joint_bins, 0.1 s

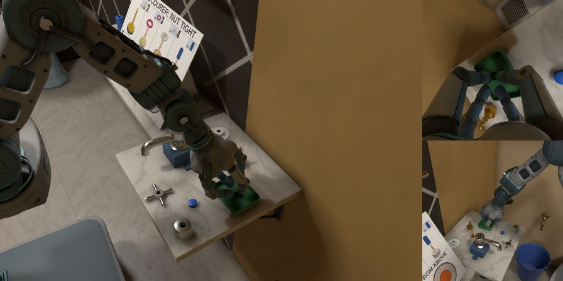R joints 73 -69 29 120 11 6 -116, 552 -254 42, 41 -21 -88, -23 91 -33, 20, tips 0 -20 157, 21 0 156, 0 19 158, -18 0 157. Torso joints 503. Camera 245 -700 705, 34 63 -69, 88 -47 1

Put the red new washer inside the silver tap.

128 128 128 128 128 128 128 46 128 128 128 127 128 128 128 128 128 128 128 128 128
